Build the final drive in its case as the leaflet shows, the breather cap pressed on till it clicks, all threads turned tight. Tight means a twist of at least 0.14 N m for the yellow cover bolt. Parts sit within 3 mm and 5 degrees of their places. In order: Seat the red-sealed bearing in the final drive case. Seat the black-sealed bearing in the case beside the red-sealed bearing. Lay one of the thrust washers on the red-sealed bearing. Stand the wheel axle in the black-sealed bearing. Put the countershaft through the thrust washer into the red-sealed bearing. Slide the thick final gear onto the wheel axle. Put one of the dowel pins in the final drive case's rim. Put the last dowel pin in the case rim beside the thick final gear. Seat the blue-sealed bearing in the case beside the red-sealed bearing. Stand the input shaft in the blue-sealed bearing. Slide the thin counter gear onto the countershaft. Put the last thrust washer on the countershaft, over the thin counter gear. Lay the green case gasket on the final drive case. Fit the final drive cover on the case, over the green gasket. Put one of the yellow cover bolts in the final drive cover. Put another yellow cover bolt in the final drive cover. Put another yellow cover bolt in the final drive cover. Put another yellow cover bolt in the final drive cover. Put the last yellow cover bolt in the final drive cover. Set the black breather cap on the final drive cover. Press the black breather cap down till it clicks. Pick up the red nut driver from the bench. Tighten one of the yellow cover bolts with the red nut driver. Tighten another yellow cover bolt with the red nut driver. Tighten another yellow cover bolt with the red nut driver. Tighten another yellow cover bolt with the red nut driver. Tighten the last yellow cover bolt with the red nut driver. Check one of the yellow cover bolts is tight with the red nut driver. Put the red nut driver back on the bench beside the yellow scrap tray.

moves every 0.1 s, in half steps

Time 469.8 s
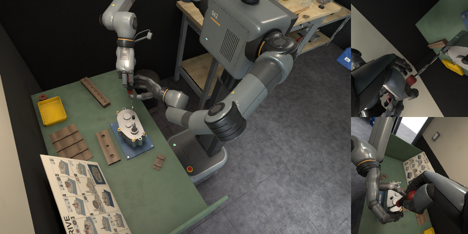C555 R471666406501600500495500400022t516528623i525563624m506568624r486542557e478614517 L472683407402502483517486402052t517488623i527419625m506419624r484419621e549619329

R504498496500512502500t503524491i499492497m500485494e538658481
R489498507500522500500t504526491i499491497m500484494e556662476
R489498509500522500500t504530489i499489496m500482493e557632464
R494500506500516500500t502519494i499493498m500489496e547594463
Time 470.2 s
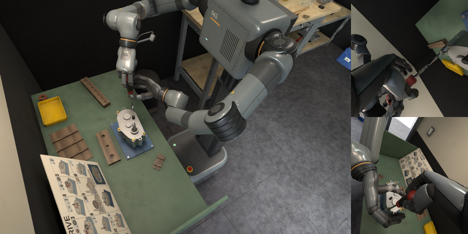C555 R471666406501600500483500401022t517527623i525563624m506568624r486543556e488646511 L472683407402502482517486402052t517488623i527419625m506419624r484419621e549619329

Rt500503500i500499500m500498500
R500500500502502502500t500499500i500501500m500501500
Rt500499500i500502500m500501500e502504496
R500500502t500499500i500502500m500502500
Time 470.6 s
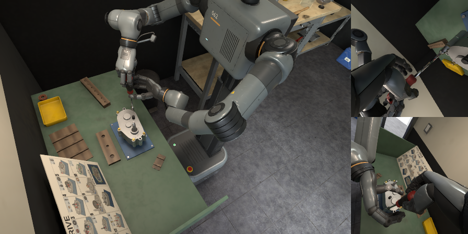C555 R471666406501600500480501402026t517525623i525564624m506570625r486543556e492651509 L472683407402502482517486402052t517488623i527419625m506419624r484419621e549619329

Rt500498500i500503500m500502500
Rt500497500i500503500m500503500
hold
R500500500500492500500i500502500m500501500r500499503
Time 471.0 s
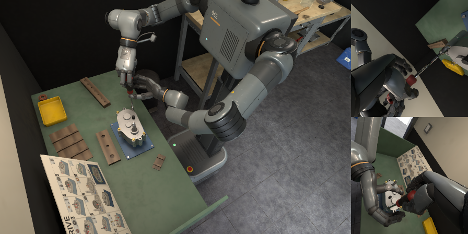C555 R471666406501600500480501402031t516522623i525567624m506573625r486543556e492652509 L472683407402502483517486402052t517488623i527419625m506419624r484419621e549619329

R500500500500470498500i500502501m500498500r500499505
R500500500500444498500i500503501r500499505
R498500502500416500500r500499505
R498500500500396500500r500499505
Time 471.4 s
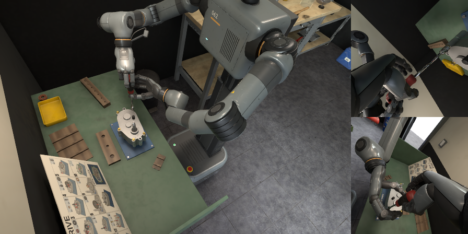C555 R471666407501600501520501402032t516522623i526570625m506571625r487542561e489650505 L472683407402502482517486402052t517488623i527419625m506419624r484419621e549619329

R498500500500390500500r500499504e461486433
R498500500500390500500t500501500r500499504
R500500498500388498500e449452430
R500498498500388498500e440420439
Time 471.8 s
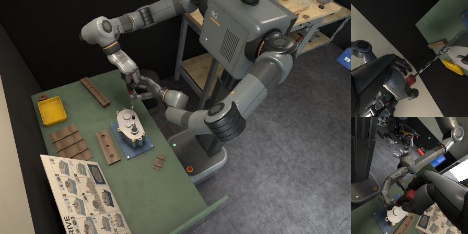C555 R471667406501600500586499450032t517522623i526571625m506571625r487541566e479644490 L472683407402502482517486402052t517488623i527419625m506419624r484419621e549619329

R498498500500390500500e442402442
R498500502500400500500e456406445
R498500502500422500500e471426454
R500498500500446500500t500504500i500495500m500495500e484452467
